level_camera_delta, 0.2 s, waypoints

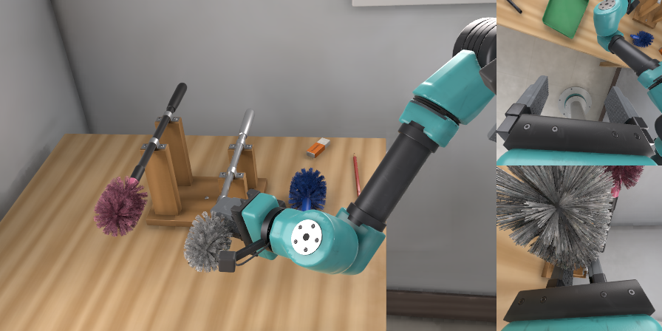R -101 658 777, -76 18 62, -20 -98 4, 24. L 259 431 559, -44 90 9, 6 -7 100, 94. Camera 1575, -6 59 81, 100 10 0

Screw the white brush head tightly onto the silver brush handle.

R495490501487500430500 L500500500
